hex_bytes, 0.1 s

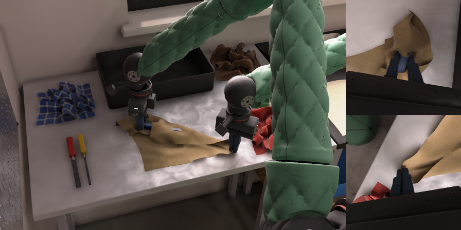R 180 925 914, 0 100 0, -91 0 42, 2. L -98 921 1017, -1 100 0, 20 0 98, 19. Camera 943, 0 66 75, 100 0 0

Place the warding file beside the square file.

800800800800800800FEC7FA7FF7FF8037F7801B76
